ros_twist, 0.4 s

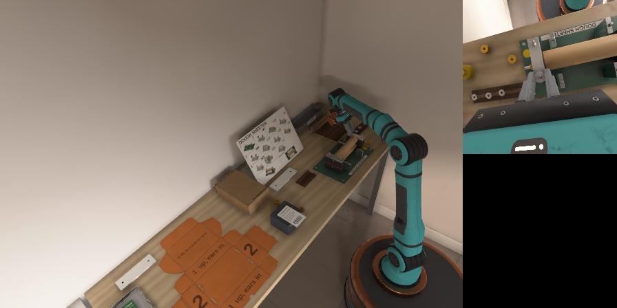R 441 -507 125, -46 18 -87, 34 94 1, 20. Base. Camera 349 1047 1269, 39 -66 -64, -90 -41 -13

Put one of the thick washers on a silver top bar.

twist: {linear: {x: 0.003, y: 0.000, z: 0.004}, angular: {x: 0.00, y: 0.01, z: 0.00}}
gripper: {position: 0.035}
cmd_vel: {linear: {x: 0.000, y: 0.000}, angular: {z: 0.000}}
